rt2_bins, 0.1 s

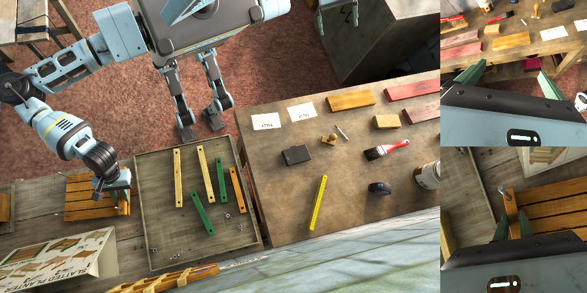R 480 -474 51, 41 -14 -90, -32 -95 0, 21. L 255 520 183, 81 -11 -58, -39 -84 -39, 110. Base. Camera 730 -250 964, -28 17 -94, 44 90 3

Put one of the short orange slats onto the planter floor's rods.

0 129 128 127 128 128 128 254 128 128 128 128 128 128 0 128 128 128
